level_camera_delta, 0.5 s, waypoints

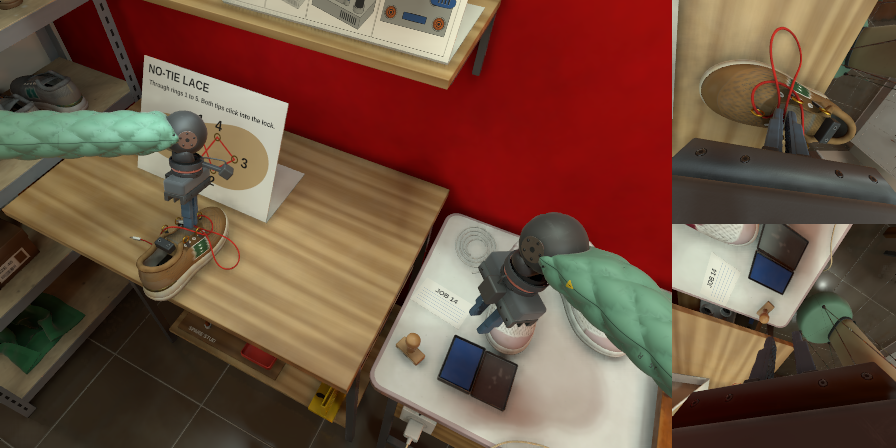R 242 733 371, -26 96 -5, 21 0 -98, 24. L -333 829 663, -11 93 -36, -27 -37 -89, 6. Base. Camera 928, -1 79 62, 100 1 0

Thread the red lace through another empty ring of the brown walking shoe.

R500500500 L485500505500500500501 B500500500
